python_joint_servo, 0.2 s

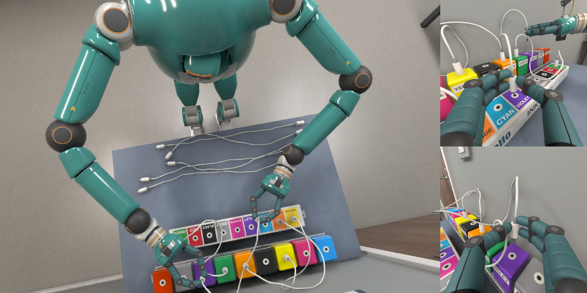R joints 88 55 -87 70 73 21 100, 760 -131 187, 76 64 -6, 64 -75 13, 7, tips 0 -10 145, 12 13 146, -12 14 146. L joints 68 56 -73 95 108 23 45, 636 72 111, 75 -66 -5, -66 -74 -13, 7, tips 0 11 145, 12 -12 146, -12 -13 146. Torso joints 437. Base. Camera 618 -48 992, -26 5 -97, 18 98 0
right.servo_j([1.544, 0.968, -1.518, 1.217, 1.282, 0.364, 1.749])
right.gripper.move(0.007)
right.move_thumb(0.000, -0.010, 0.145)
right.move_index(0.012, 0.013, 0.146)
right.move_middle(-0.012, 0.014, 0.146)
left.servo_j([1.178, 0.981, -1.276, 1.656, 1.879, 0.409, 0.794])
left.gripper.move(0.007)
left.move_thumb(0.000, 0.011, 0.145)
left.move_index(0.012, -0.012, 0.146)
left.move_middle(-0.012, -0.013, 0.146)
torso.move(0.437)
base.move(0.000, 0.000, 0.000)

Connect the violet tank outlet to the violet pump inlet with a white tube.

right.servo_j([1.485, 0.905, -1.514, 1.126, 1.255, 0.475, 1.773])
right.gripper.move(0.000)
right.move_thumb(0.000, 0.006, 0.136)
right.move_index(0.012, 0.000, 0.141)
right.move_middle(-0.012, 0.000, 0.140)
left.servo_j([1.158, 0.888, -1.254, 1.556, 1.799, 0.441, 0.870])
left.gripper.move(0.000)
left.move_thumb(0.000, -0.006, 0.136)
left.move_index(0.012, 0.001, 0.141)
left.move_middle(-0.012, 0.002, 0.140)
